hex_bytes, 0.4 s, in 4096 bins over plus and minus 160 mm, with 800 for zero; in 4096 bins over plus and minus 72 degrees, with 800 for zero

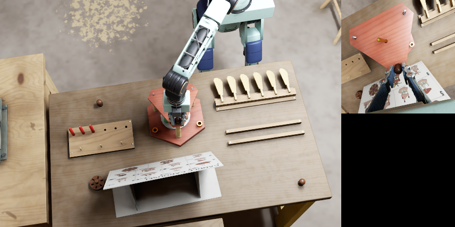R -37 1564 710, 0 100 -2, 100 0 -1, 23. Base. Camera 1747, -4 90 43, 100 4 0

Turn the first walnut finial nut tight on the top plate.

7FE7FC80380080A890FF8800800800
